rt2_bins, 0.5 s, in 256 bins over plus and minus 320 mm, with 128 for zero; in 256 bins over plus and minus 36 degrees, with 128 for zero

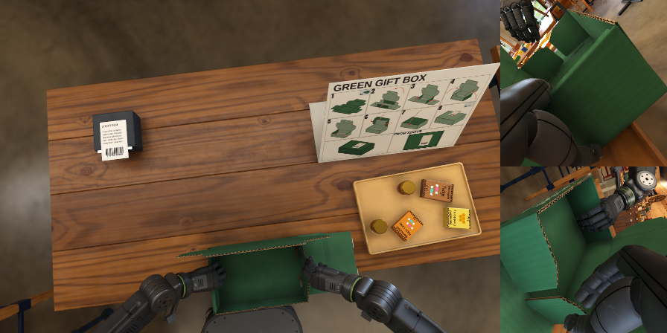R 448 -219 873, 46 8 -88, 1 100 9, 16, tips 12 24 104, 14 52 105, 3 53 105, -10 51 101, -23 53 92. L 446 62 799, 7 -16 -98, 1 99 -16, 13, tips 13 -27 104, 17 -52 105, 4 -53 105, -11 -50 102, -23 -52 92. Base. Camera 588 -64 1851, 16 -2 -99, -13 -99 0

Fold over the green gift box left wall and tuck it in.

0 101 85 117 125 172 92 147 128 125 128 129 132 128 128 132 128 128 132 128 128 133 128 128 125 154 130 127 128 173 128 130 128 128 126 128 128 127 128 128 125 128 128 125 128 128 128 128
